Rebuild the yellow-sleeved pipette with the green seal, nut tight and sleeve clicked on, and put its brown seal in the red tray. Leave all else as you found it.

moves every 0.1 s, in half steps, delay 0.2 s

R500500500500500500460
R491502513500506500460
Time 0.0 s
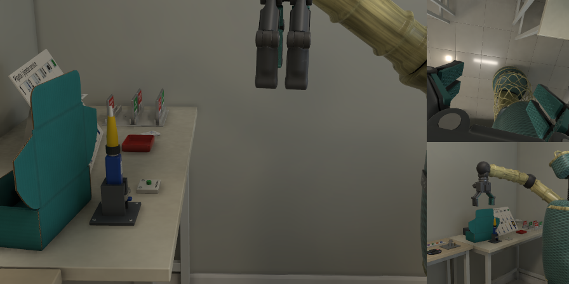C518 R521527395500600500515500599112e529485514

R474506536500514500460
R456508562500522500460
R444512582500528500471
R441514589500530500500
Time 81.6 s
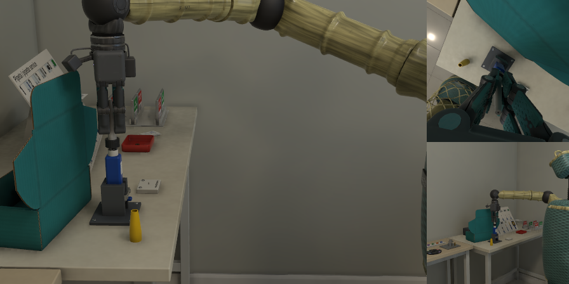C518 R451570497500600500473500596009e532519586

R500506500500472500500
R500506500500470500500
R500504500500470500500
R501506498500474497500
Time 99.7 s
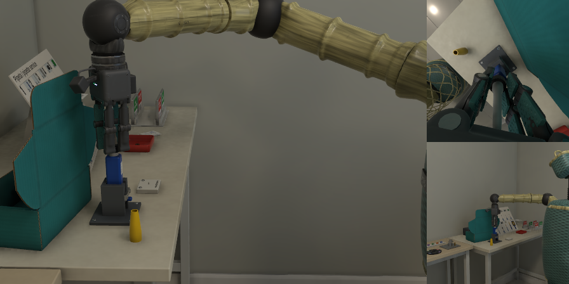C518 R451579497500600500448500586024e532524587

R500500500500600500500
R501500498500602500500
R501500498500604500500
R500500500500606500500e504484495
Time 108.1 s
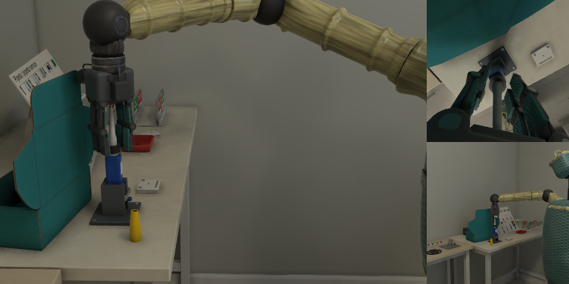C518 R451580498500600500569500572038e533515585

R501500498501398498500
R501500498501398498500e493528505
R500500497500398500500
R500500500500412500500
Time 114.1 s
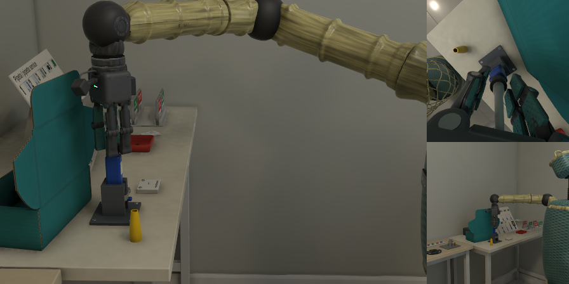C518 R451580497500600500439500579038e531525587

hold
hold
R500500500
hold
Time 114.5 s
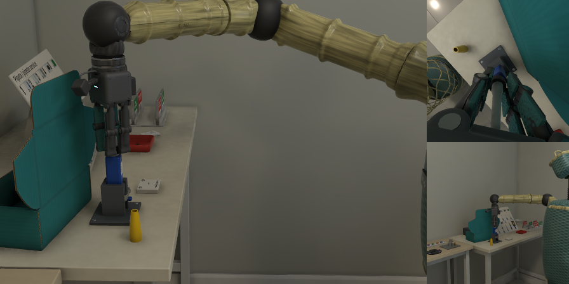C518 R451580497500600500438500579025e531525587

hold
R500500500500542500500
R500502500500586500500
R500502500500602500500
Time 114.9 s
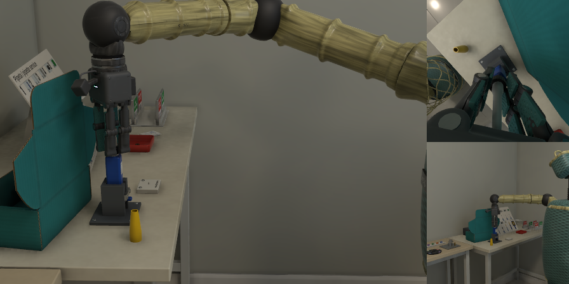C518 R451580497500600500441500581024e531525587

R500502500500602500500
R500502500500602500500
R500502500500602500500e502484494
R500502500500602500500
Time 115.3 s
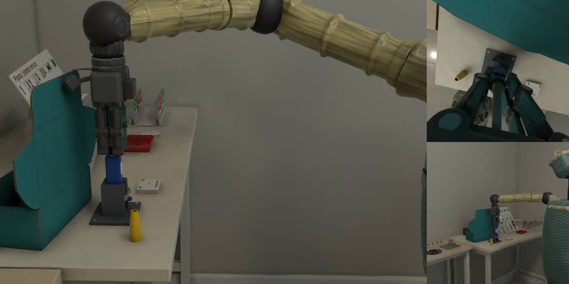C518 R451580497500600500512500599024e532521587

R500502500500604500500
R500502500500608500500
R500500500501608498500
R500500500498608499500
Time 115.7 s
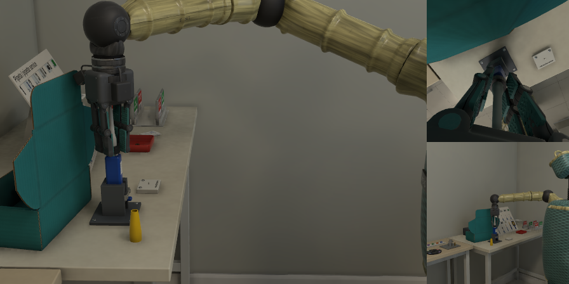C518 R451580497499600500578501562024e533517586

R500500500500606500500
R500500500500582500500
R500500500500552500500
R500500500500534500500
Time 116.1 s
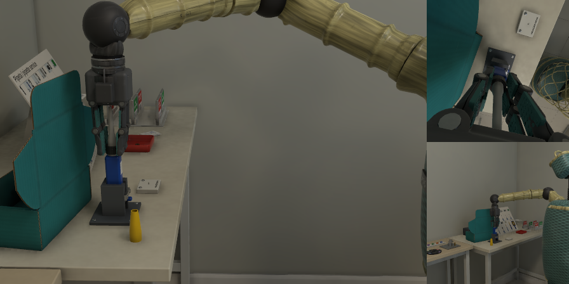C518 R450580498500600500599500489024e534511583

R500500500500528500500
R501500498500528500500
R501500498500528500500
R500500500500528500500e498500499
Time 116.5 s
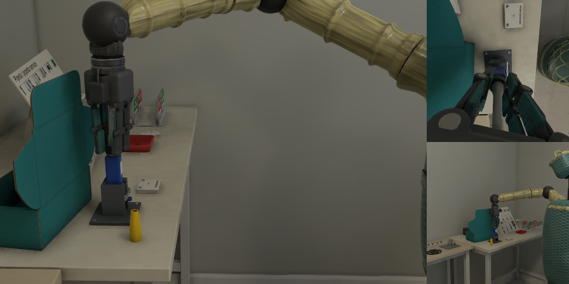C518 R450580498500600500593500463024e535508582

R500500500498528499500
R500500500498528499500
R500500500500528500500
R500500497500528500500
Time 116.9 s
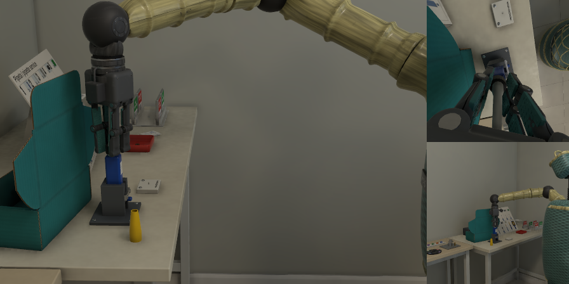C518 R450580498500600500583500445024e535507582

R500500497500528500500
R500500500500530500500
R500500500500500500500
hold
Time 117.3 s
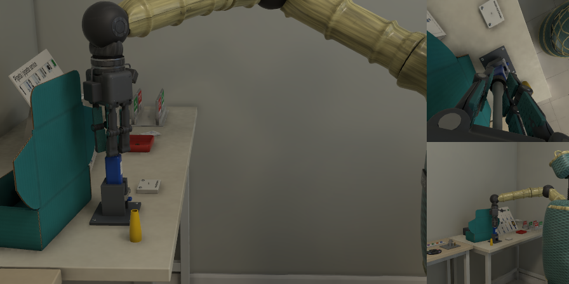C518 R451580498500600500571500430025e536506581

hold
hold
hold
R501500498500500500514
hold
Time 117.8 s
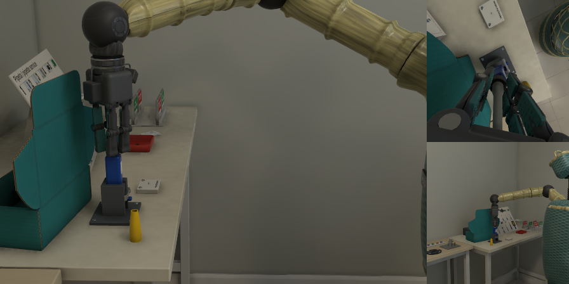C518 R450580498500600500573500431024e536506581

hold
hold
hold
R498484499500496500500
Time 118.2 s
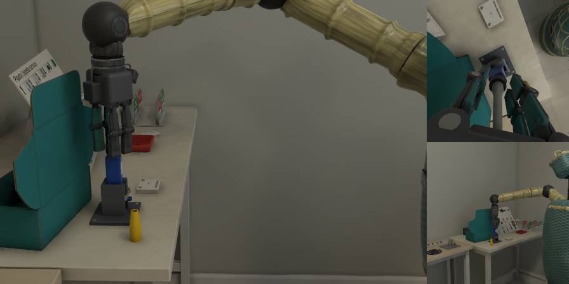C518 R451580497500600500573500431038e536506581

R498458499500490500500
R501430498500484500500
R501408498500478500504
R503398497500476500500
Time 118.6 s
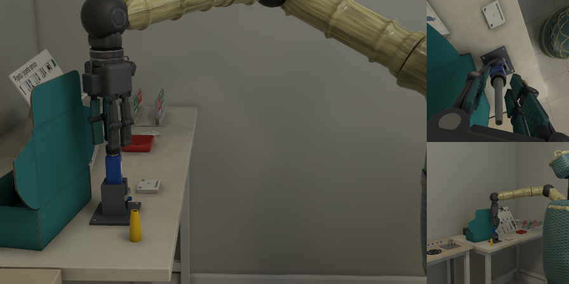C518 R450575497500600500576500435039e536504581

R502398494500476500500
R515424473500476500500
R532466443500476500500
R539512425502476501500
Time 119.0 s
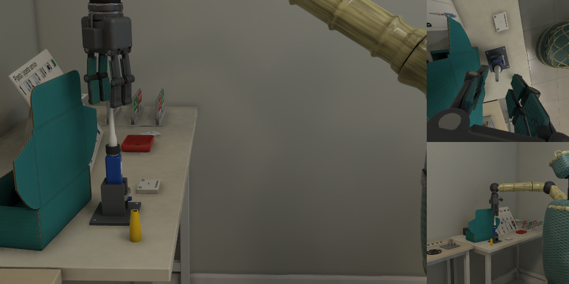C518 R451553496500600500586500449042e539497579

R539542422500476500500
R535566432501476498500
R529580446500476500500
R524592457498476499500
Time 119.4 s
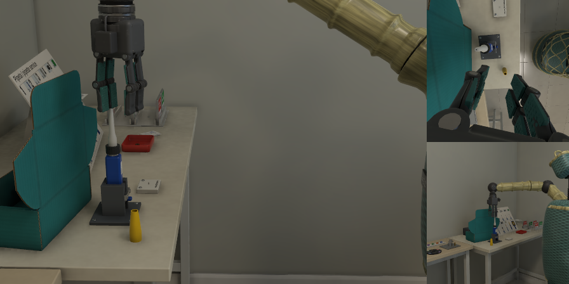C518 R459557481500600500594500466042e537496574

R518596468498476499500
R511598478500476500500
R508600485500476500500
R505586491500478500500
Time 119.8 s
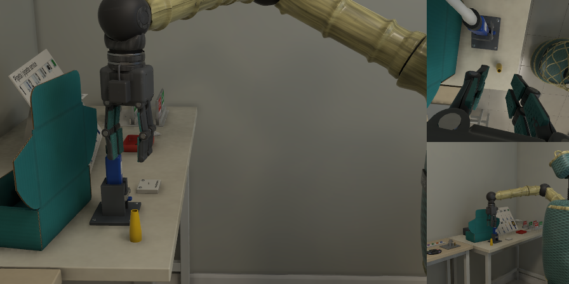C518 R464577473500600501599500484042e532503572

R503564497500484500500
R501534498500492500500
R501514498
hold
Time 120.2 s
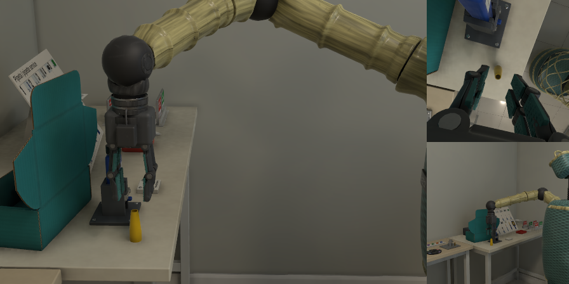C518 R465594471500600501600500498042e527511571

hold
R500502500
R500526500e495522506
R500554500497500500500e489534506
R499574502e486538501
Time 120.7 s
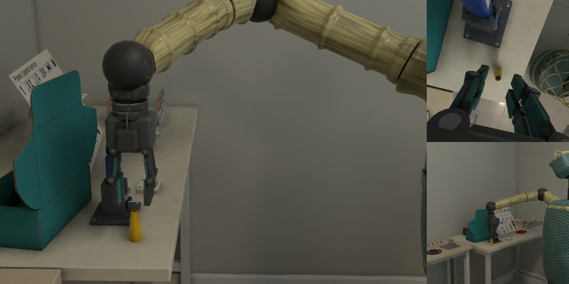C518 R465595471500600501600500498042e527513571

R500578500500500500500e486536498
R501562498
R501538498
R502516501
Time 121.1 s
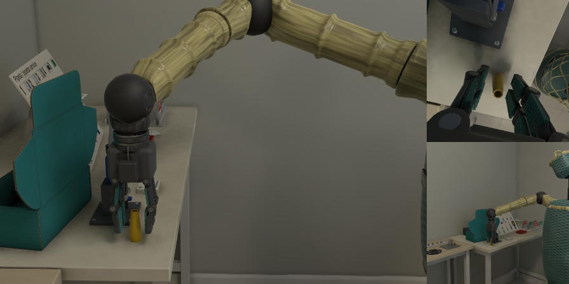C518 R465611471500600500600500498042e524520572

hold
hold
R498498499500500500460
R500498500500500500460
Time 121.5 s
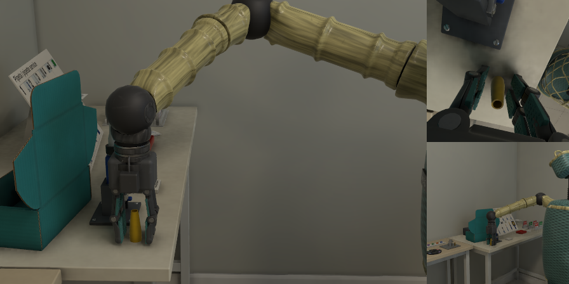C518 R465614471500600500600500498042e523523571

R500500500500500500460
hold
hold
hold
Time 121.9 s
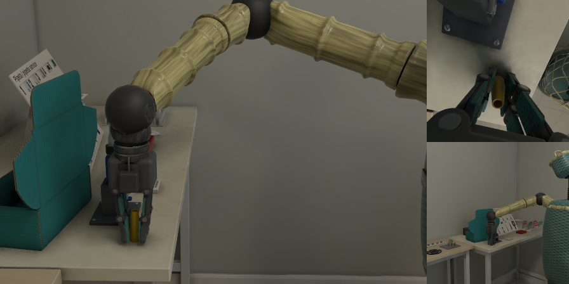C518 R465614471500600500600500498019e523523571

R501480498
R501458498
R499430502
R497412503
R496402507
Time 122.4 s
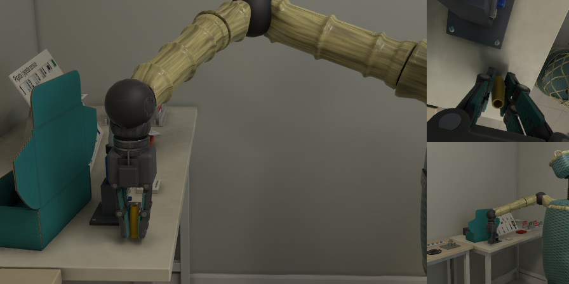C518 R465610471500600500600500498018e524520572

R494400513
R491400519
R487404524
R482408530
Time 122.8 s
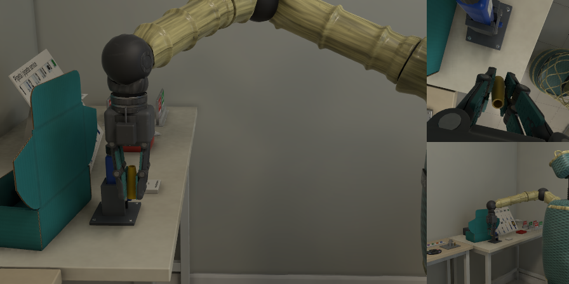C518 R464589473500600500600500498018e528511573

R480410535
R477414544
R475418550
R471424554
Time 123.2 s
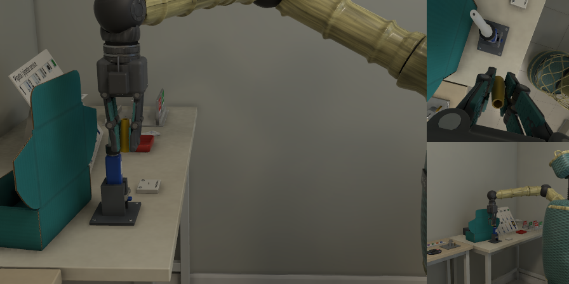C518 R460569479500600500600500498018e533503575

R468434557
R470474553
R473518549
R482564530
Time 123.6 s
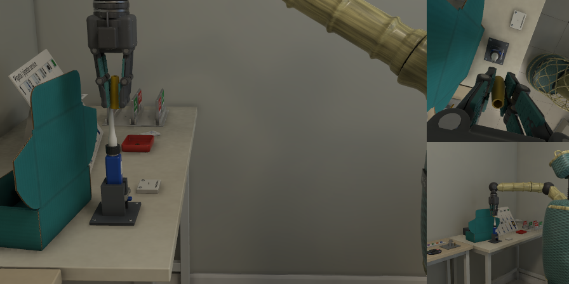C518 R454553491500600500600500498018e537499578

R495588509e487544518
R500586497
R500568497
R500546500
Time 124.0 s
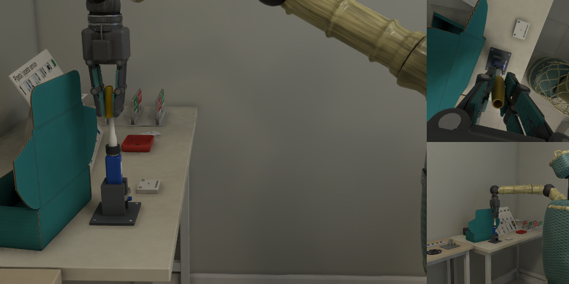C518 R450563498500600500600500498018e536505582

R503534500
R501524498
R500518500
R500522500
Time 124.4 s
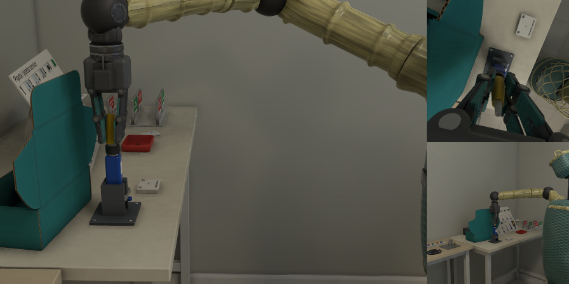C518 R450575498500600500600500498018e535510584

R500528500
R499530502
hold
R497528500
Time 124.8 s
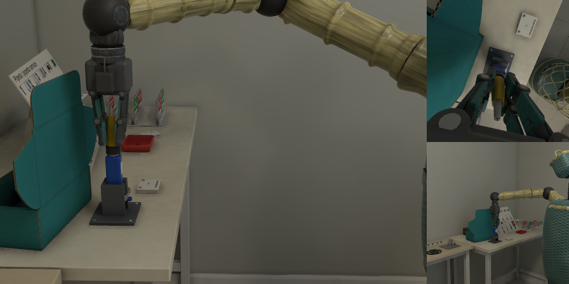C518 R451575497499600500600501498018e535510584

hold
hold
R499516502
R499504502500500500526
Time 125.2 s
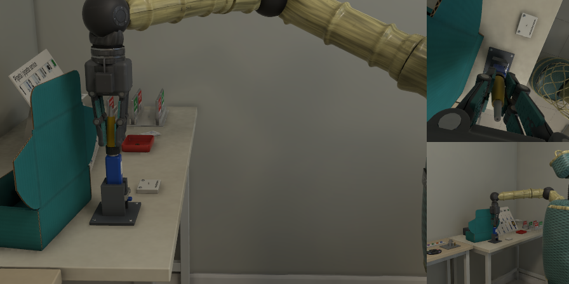C518 R451576497500600500600500498018e535510584

R500502500
hold
hold
R498492499
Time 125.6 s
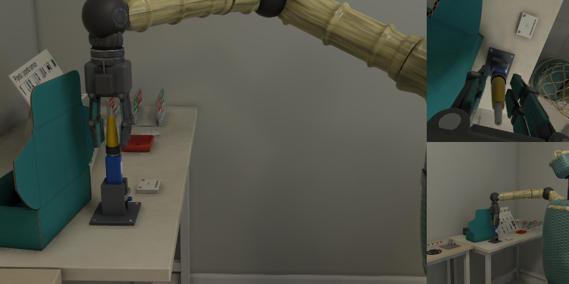C518 R450576498500600500600500498045e535511584

R498476499
R500454500
R501428498
R501412498
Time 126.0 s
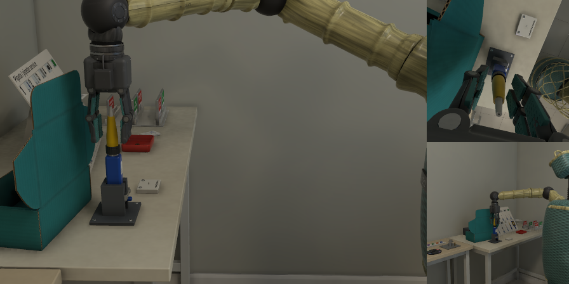C518 R450573498500600500600500498045e535509584

R504406498
R510408498501500498525
R528414495
R542426492
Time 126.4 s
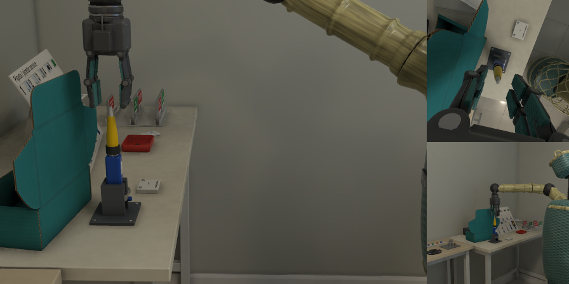C518 R451554498500600500600500498045e538502582

R543446493
R534464495
R518486497
hold
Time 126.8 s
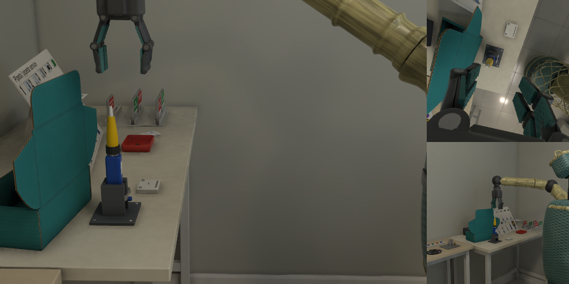C518 R459540496500600500600500498070e542494582

hold
hold
hold
hold
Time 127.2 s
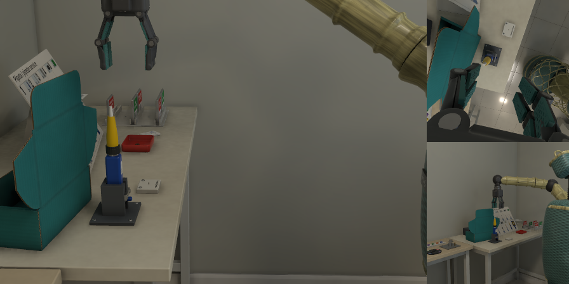C518 R460539496500600500600500498070e544493582

hold
hold
hold
hold
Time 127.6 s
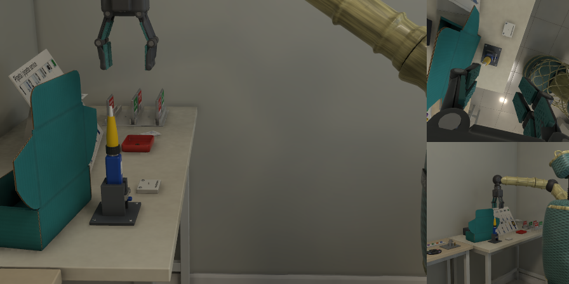C518 R460539496500600500600500498070e544493582

hold
hold
hold
hold
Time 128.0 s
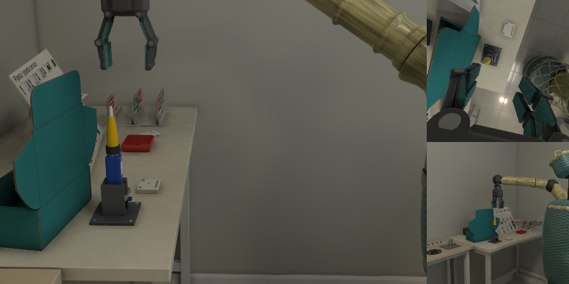C518 R460539496500600500600500498070e544493582

done
